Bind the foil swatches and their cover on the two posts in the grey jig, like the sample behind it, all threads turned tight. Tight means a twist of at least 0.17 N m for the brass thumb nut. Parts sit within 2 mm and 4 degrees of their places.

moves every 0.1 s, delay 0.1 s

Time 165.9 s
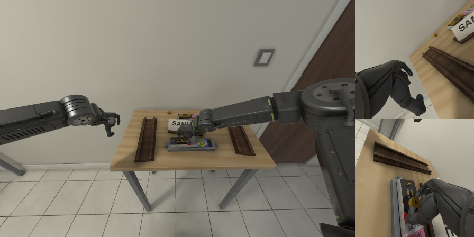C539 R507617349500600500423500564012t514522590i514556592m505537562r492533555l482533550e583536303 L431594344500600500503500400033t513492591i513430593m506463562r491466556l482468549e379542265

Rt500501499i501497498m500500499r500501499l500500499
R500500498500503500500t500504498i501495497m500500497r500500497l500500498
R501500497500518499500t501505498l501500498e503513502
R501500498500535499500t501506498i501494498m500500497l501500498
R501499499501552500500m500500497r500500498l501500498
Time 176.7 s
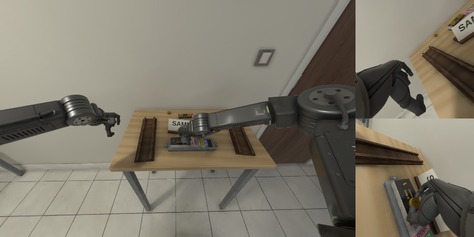C539 R507618348501600498453502588011t514523590i514556592m505536555r492533550l482533545e583540304 L431594344500600500503500400033t513492591i513430593m506463562r491466556l482468549e379542265

R500499500502571500500e449495515
R500499499502571500500e432480512
R500499499502571499500e424473507
R500500499502571498500e418470500
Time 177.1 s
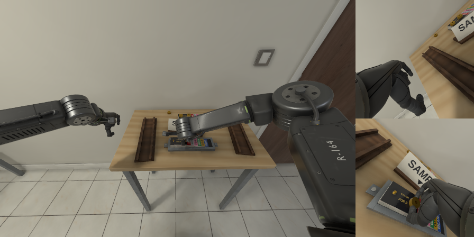C539 R507617348500600498533502594011t513523590i514556592m505537553r492534548l482534544e564537309 L431594344500600500503500400033t513492591i513430593m506463562r491466556l482468549e379542265

R501499499501572498500e420479496
R501499499501572498500e423487492
R501499499501570499500e427494489
R500499499502553499500e444497489
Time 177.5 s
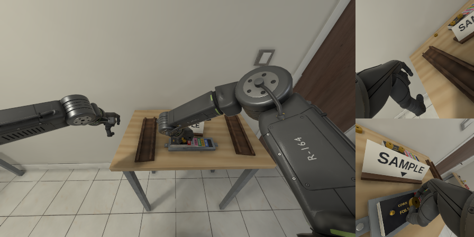C539 R508618349500600498584501554011t514523590i514555592m505537553r492534548l482534544e547532308 L431594344500600500503500400033t513492591i513430593m506463562r491466556l482468549e380542265

R499498500502532500500
hold
hold
R500499499500502500500
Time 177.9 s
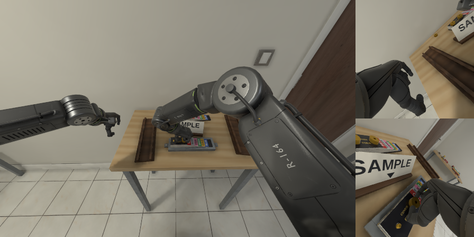C539 R507618348500600500598500521011t513523590i514555592m505537553r492534548l482534544e534531305 L431594344500600500503500400033t513492591i513430593m506463562r491466556l482468549e380542265

hold
hold
R500499499500498500500t502504498i501494497r500501499l500501499
R500499499500493500500t500502499i500497499e505502502
R500500499500476500500t500499500i500501500r500499500l500500501e521499504
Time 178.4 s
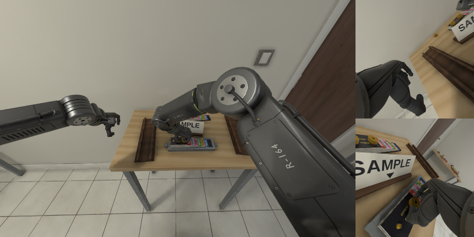C539 R507618348500600500598500520011t514523590i514556592m505537553r492535548l482534543e533531305 L431594344500600500503500400033t513492591i513430593m506463562r491466556l482468549e380542265

R501500499500457500500t500498500i500501500r500499501l500499501e540501508
R501499499500442500500t500497500i500501500e549497507
R500499499500435501500t500497501i500502500e553494504
R500498498500432501500t499497500i500503500e560500503
